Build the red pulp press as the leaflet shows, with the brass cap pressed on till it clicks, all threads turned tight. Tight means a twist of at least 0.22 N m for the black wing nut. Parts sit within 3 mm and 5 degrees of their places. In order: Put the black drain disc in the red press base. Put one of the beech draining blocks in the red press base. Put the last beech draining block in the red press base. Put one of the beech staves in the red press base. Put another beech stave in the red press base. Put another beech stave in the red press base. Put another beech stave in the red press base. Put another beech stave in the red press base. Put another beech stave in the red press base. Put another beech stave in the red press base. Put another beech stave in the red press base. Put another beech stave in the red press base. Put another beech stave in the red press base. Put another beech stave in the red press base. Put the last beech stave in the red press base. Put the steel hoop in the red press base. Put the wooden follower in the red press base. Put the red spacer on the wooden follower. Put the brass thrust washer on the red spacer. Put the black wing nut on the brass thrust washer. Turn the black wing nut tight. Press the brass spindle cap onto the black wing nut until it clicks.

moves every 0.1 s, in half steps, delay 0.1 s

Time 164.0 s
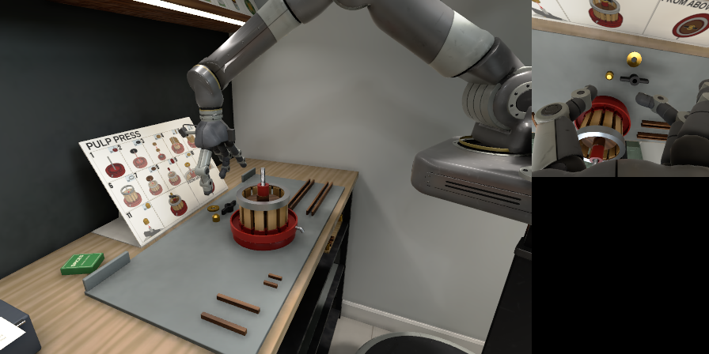C520 R460574449501600500537500593063t500449676i530625657m500535663r470625657e541460417

R481546537502532500500t500511486m500501500
R487554530500524500500t500506497i500498502m500497498r500498502
R489552520500516502500t500498502i500500501m500500499r500499500
R493542513501510502500t500499499r500500499
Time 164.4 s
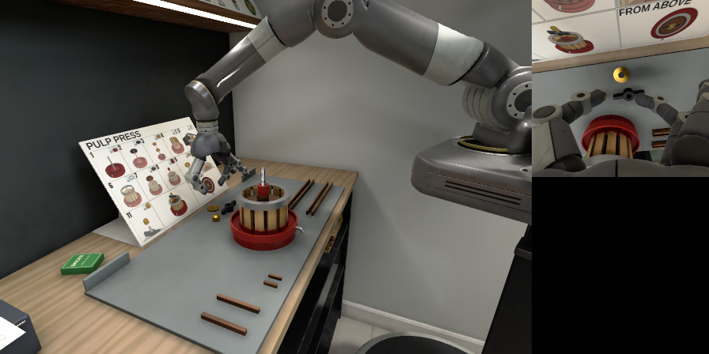C520 R456584458501600500560500580047t500463662i530624657m500534660r470625657e535471420

R497534505t500501496m500500501r500501499
R500528502500502502500t500502499i500498502m500496499r500498502
R500518502t500501497i500501499m500501500r500501500
Ri500502498
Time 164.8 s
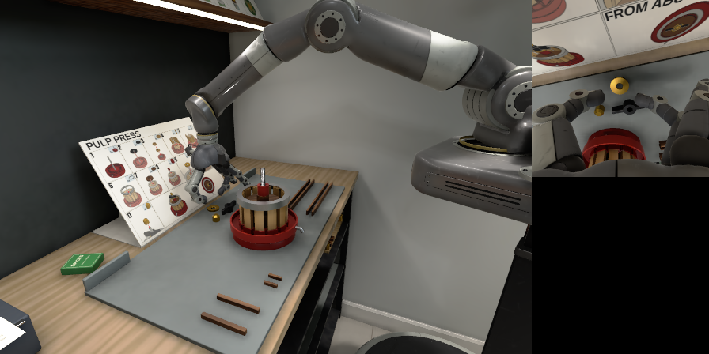C520 R454593459500600500564500577046t500463661i530623659m500532660r470624657e533476422

Rm500503501
Rt500500498i500503497
hold
R502508499
R502518499
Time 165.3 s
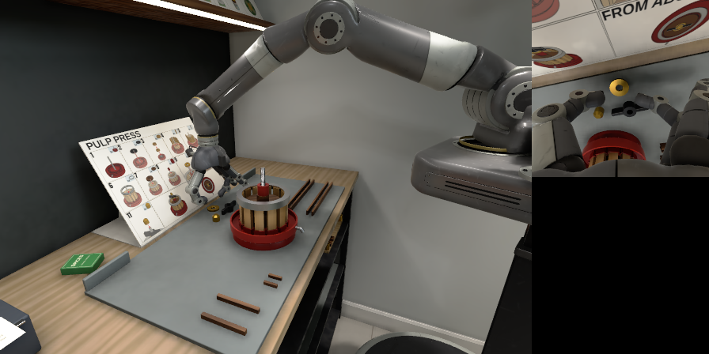C520 R454593460500600500564500577047t500464658i530622659m500534660r470625657e532477422

R500524498
R500526500t500503500i500502498m500496500
R500524500t500504500m500495500
R500518500m500495500
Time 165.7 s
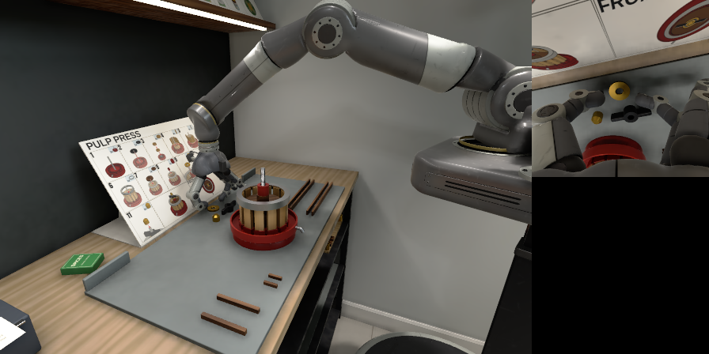C520 R455599459500600500564500577045t500465658i530622659m500533660r470625657e531480422

R500510500t500505500m500495500
Rt500506500m500495500
Rm500495500
Rt500504500m500495500
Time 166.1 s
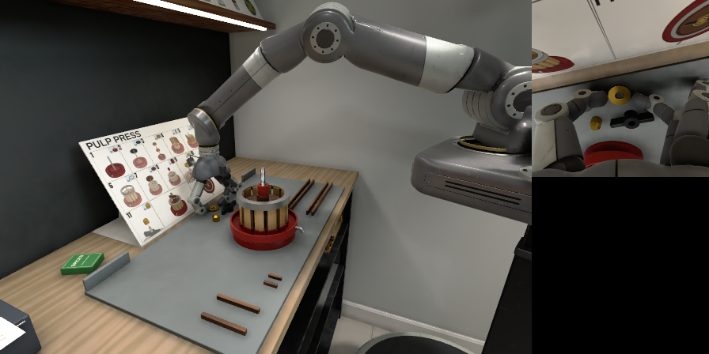C520 R455601459500600500564500577035t500469658i530621660m500527660r470625657e531481422

Rt500503500m500495500
Rt500499499m500499499
Rt500501498i500501499m500496498r500498502
Rt500503497i500497502m500493496r500494506
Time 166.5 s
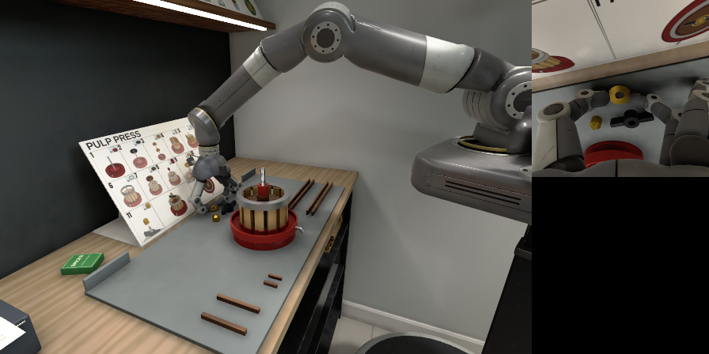C520 R455601459500600500564500577030t500471658i530621660m500524660r470625657e531481422

Ri500493505r500491508
Rt500505498i500492506m500492497r500492507
Ri500493505r500492506
Rr500492506
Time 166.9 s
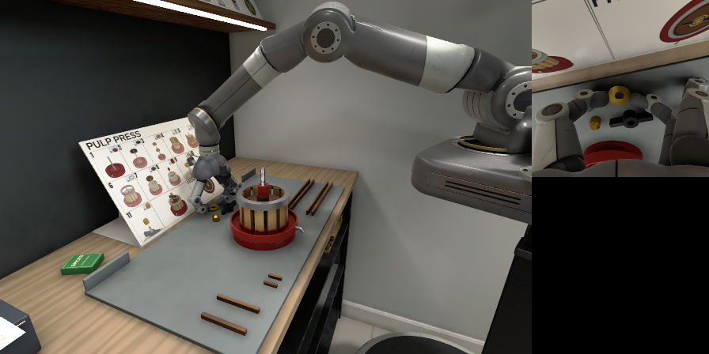C520 R455601460500600500564500577030t500471658i530614666m500524660r470617664e531481422

Rt500506498i500495504r500493505
R499500496
R499498496
R499496496
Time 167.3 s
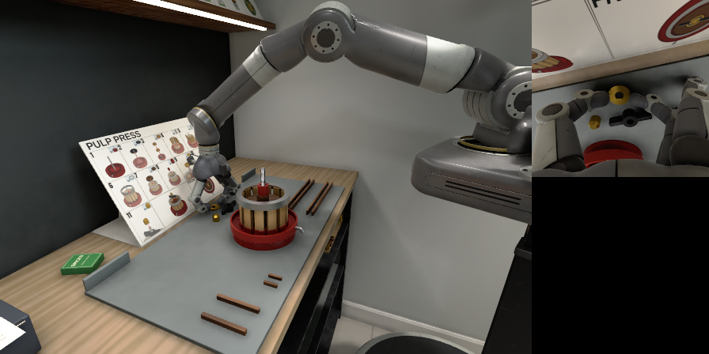C520 R455600460501600501564499577030t500471658i530611668m500524660r470610669e531481422

R499490498
R500472500
R502448500
R510420494
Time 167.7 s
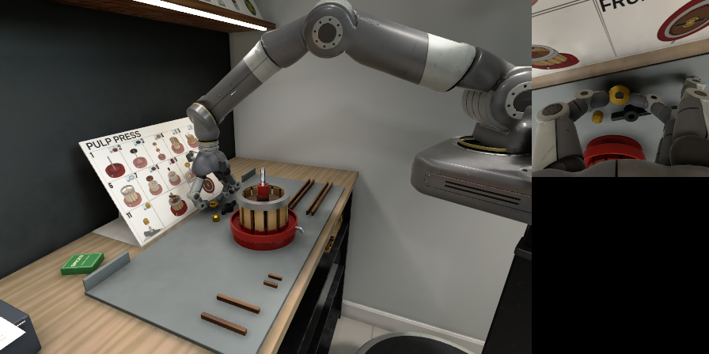C520 R455594459500600500564500577030t500471658i530609670m500524660r470606671e533476421

R518402484
R534398471
R547402460
R557414450
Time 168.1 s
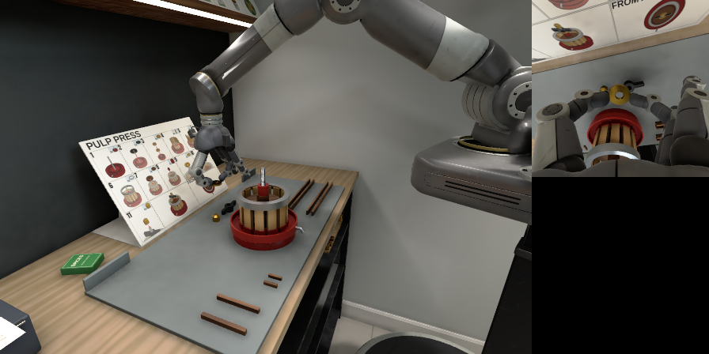C520 R460575455499600500564501577030t500471658i530609670m500524660r470606671e539463417

R567428442
R573436437
R576438434
R576438434
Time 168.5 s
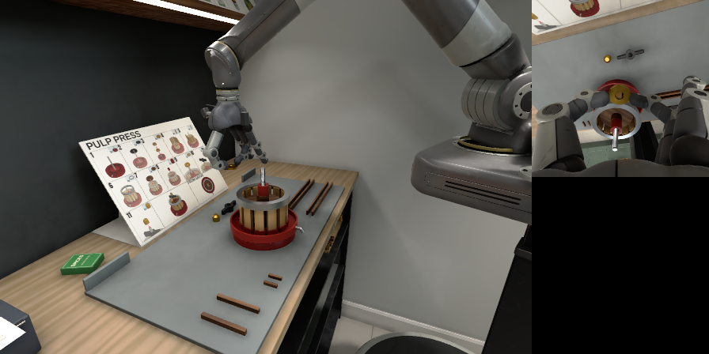C520 R477557440499600500564501577030t500471658i530609670m500524660r470606671e558440407

R576442434
R575452436
R570468441
R544502461
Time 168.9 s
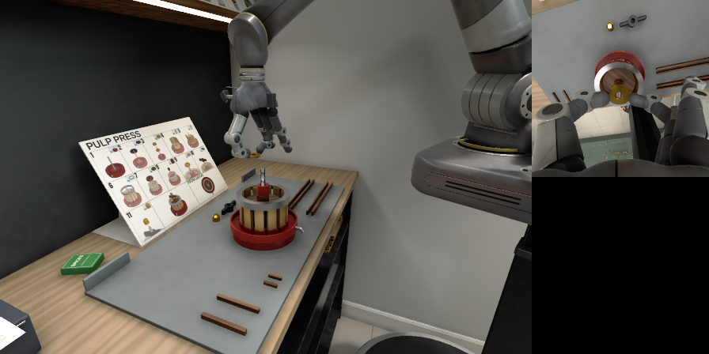C520 R493547426499600500564501577030t500471658i530609670m500524660r470606671e576428402

R518530484
R503530497
hold
hold
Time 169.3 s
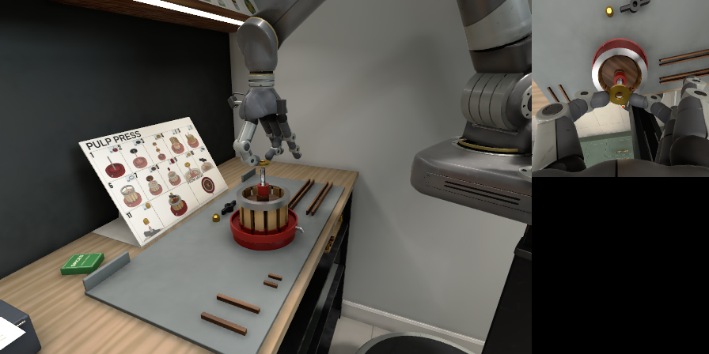C520 R495552424500600500564500577030t500471658i530609670m500524660r470606671e575428401

hold
R498510500
R500520500
R500526500
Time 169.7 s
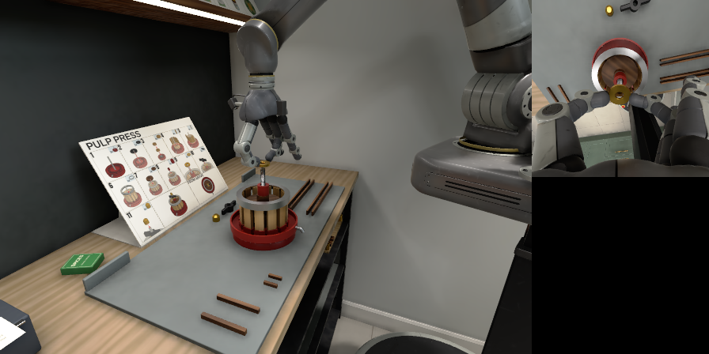C520 R495553424500600500564500577030t500471658i530609670m500524660r470606671e575429401

R500530502
R500538502
R500542500
R502536500
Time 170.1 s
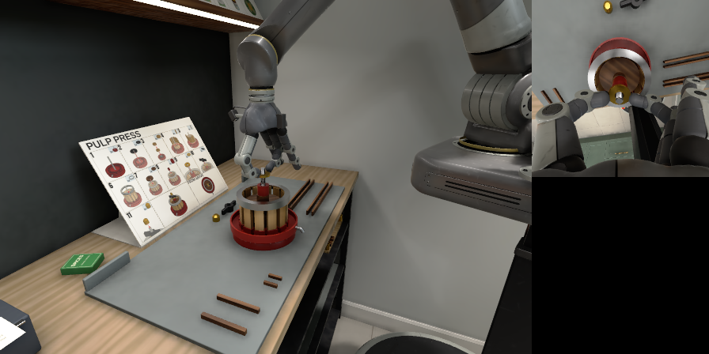C520 R495561424500600500564500577030t500471658i530609670m500524660r470606671e571431401

R502526500
R502512500
R500504500
hold
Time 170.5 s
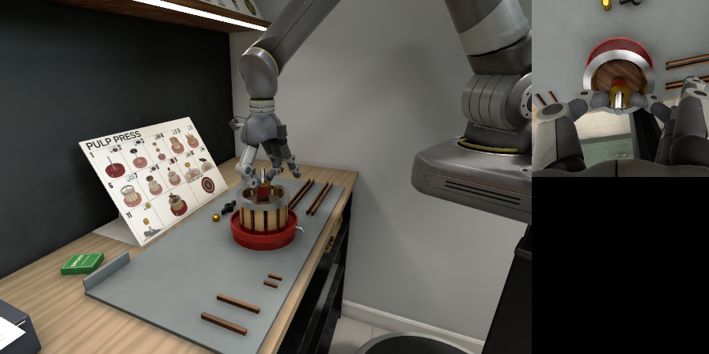C520 R495566424500600500564500577030t500471658i530609670m500524660r470606671e568433401

hold
R500496500t500504498m500493497r500501499
R500494500t500501499m500498499r500501500
R500494500t500499500m500501500r500501500
R500494500t500498500m500502500
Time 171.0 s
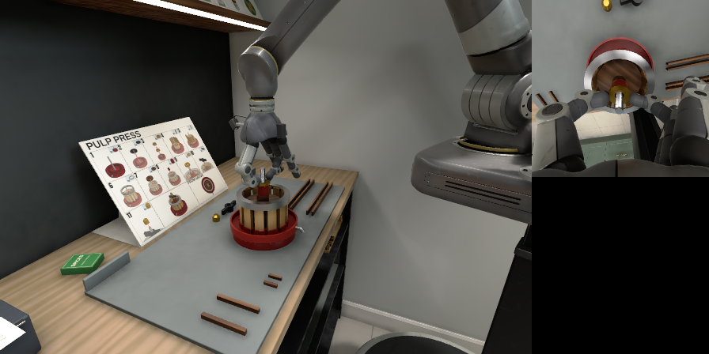C520 R495565424500600500564500577030t500471658i530609670m500524660r470605672e568433401

R500482500t500496500m500504500
R497470505500502500500t500492500i500506496m500509500r500506496
R479470526500514500500t500494500i500508494r500507495
R459484550500528500500t500499500i500512491m500503500r500514490
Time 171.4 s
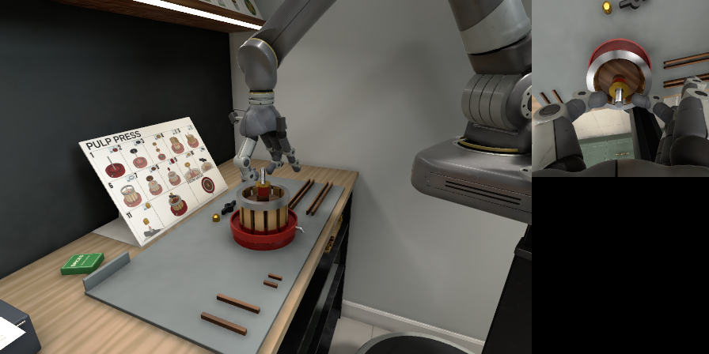C520 R494560425500600500565500576040t500466658i530611668m500529660r470608670e570432401

R445516567500536498500t500502500i500511491r500509493
R440542572500540498500i500508493r500508494
R440552572500542500500r500505496
R440554570500540502500i500503498r500505496
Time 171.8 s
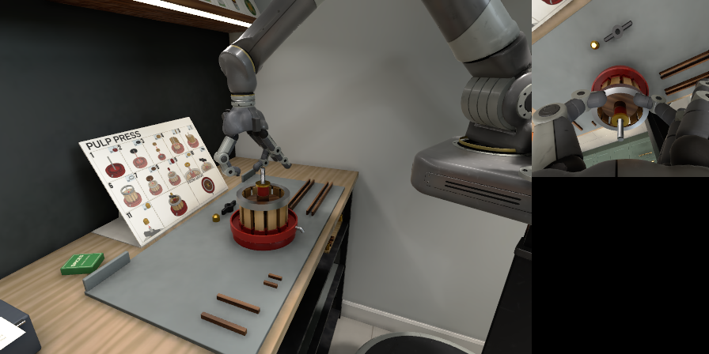C520 R482565439501600500584499554041t500467658i530622659m500531660r470616664e558440403

R445560567501538502500r500505496
R448568564501536502500r500505496
R460578548501526502500r500505495
R474584533501516502500
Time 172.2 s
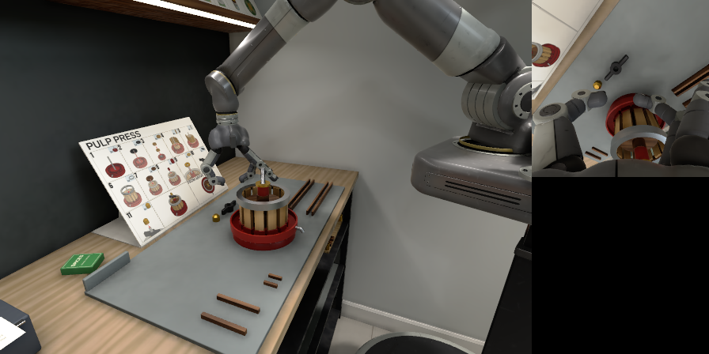C520 R469581454501600500596499527040t500467658i530624658m500531660r470622659e540460411

R488570516501510502500i500501499
R497548505
R500524500
hold
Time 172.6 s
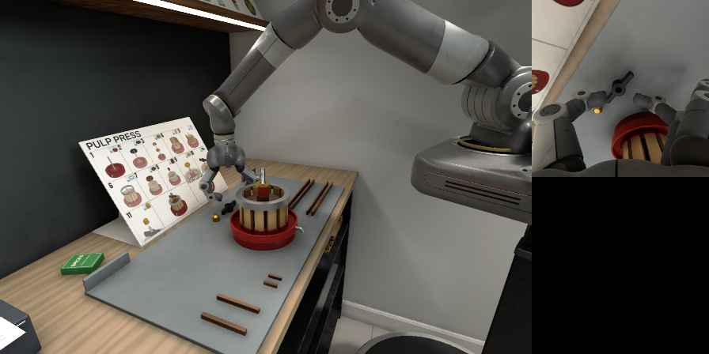C520 R468593457501600500597499523040t500467658i530623658m500531660r470624657e536467413

hold
Ri500502498
R500502500
R500508500
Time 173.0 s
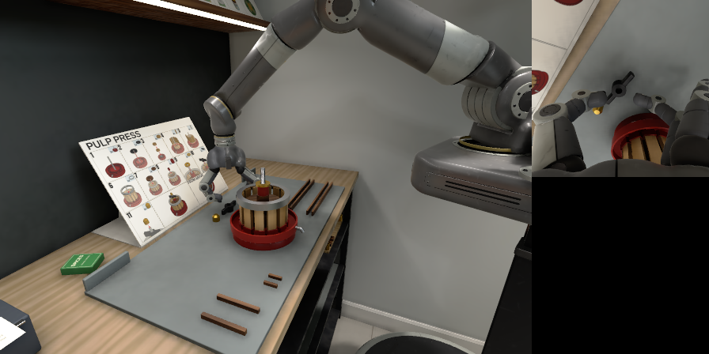C520 R468593456500600500597499523040t500467658i530623659m500531660r470625657e536467412

R500518498
R500524498
R500526500t500505500i500502498m500496500
R500524500m500495500
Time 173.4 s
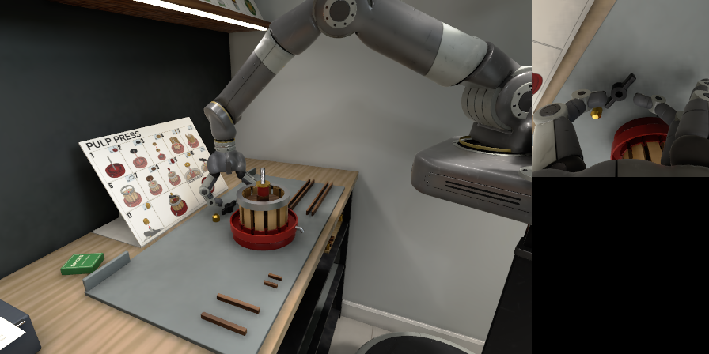C520 R468597456501600501597499523040t500467658i530623659m500531660r470625657e535469413

R500518500500500502500t500505500m500495500
R500510500t500504500m500495500
Rm500495500
R502500500t500503500m500495500
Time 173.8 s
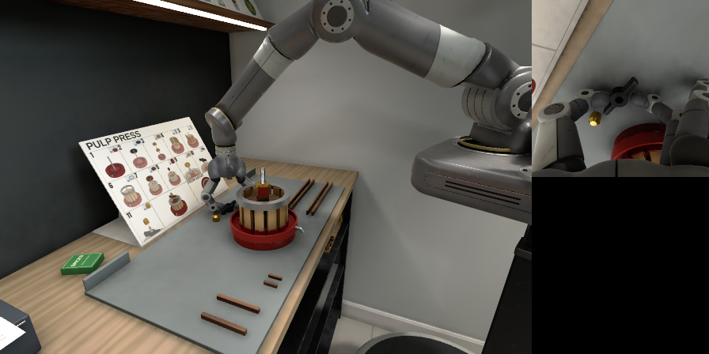C520 R468600456500600500597500523029t500472658i530622659m500525660r470625657e534471413

Rt500503500m500495500
Rt500499500m500499500
Rt500501499i500501499m500496498r500498502
Rt500505497i500498502m500491495r500495505
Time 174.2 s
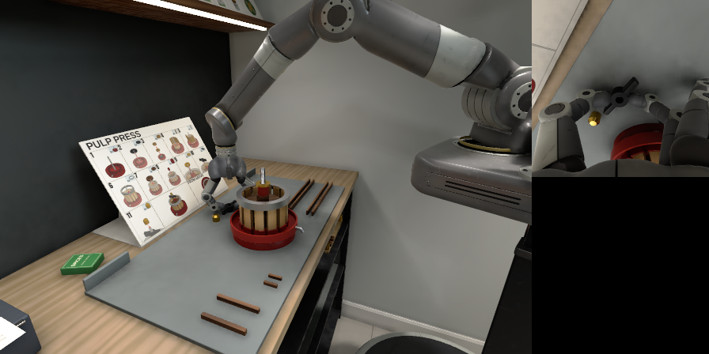C520 R468600456500600500597500523025t500473658i530622660m500522660r470624657e534471413

Rt500508496i500494505m500487493r500493506
Ri500492507r500492506
Rt500508497i500491507m500488495r500492506
R500496500t500508497i500493505r500492506
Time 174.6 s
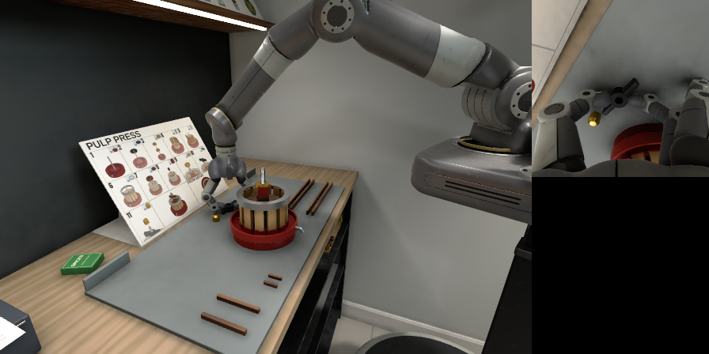C520 R468600456500600500597500523022t500474657i530615665m500520659r470617663e534471413

R499476498500498500500i500494504r500492505
R498452493500492500500m500487495r500492505
R492432471500470500500i500496503r500492505
R484422449498446500500i500495503m500487494r500492505
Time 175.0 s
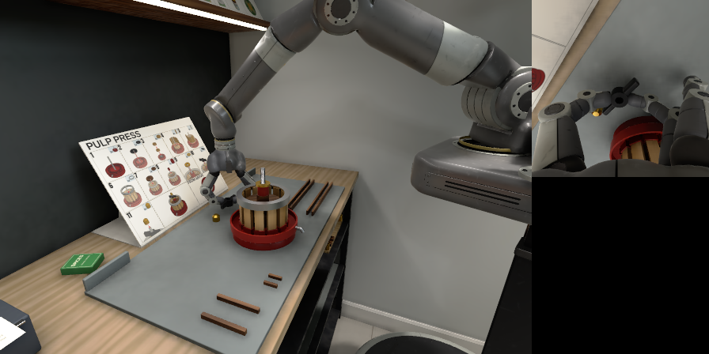C520 R467591454500600500594500533022t500475657i530609670m500520660r470607670e537465412

R479430433500430500500r500492505
R478444429500424500500i500499500r500493504
R478452427500422498500i500498501
R480452429500420498500i500497501
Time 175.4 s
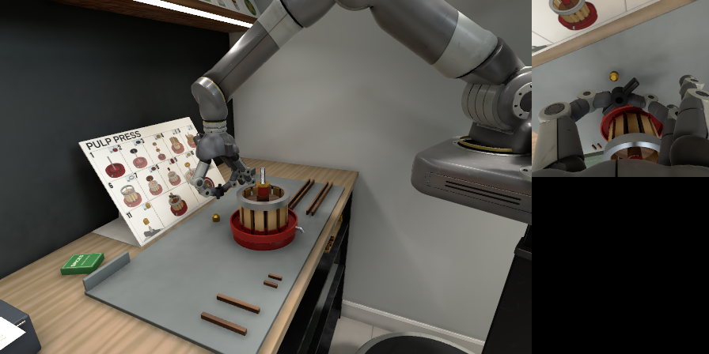C520 R462578438500600501561500579022t500475657i530605672m500520660r470598675e542458408

R489454436498420500500
R500452447498422500500i500496502r500499500
R512452458500422500500i500495502
R521452462500422500500
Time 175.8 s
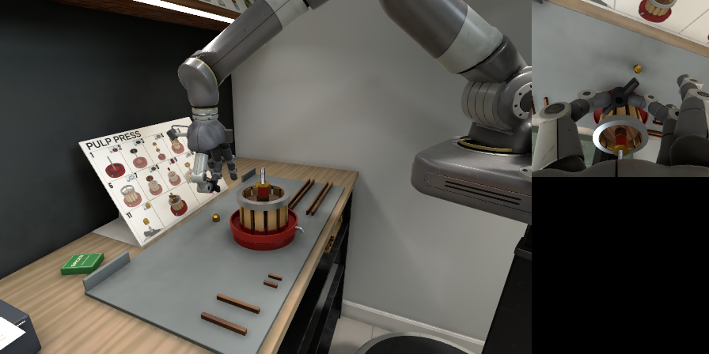C520 R461569427500600500512500599022t500475657i530601674m500520660r470597676e545453408

R536452472499422498500i500496502r500498501
R545452482499422498500i500497501
R557452495500422500500
R566452499500422500500
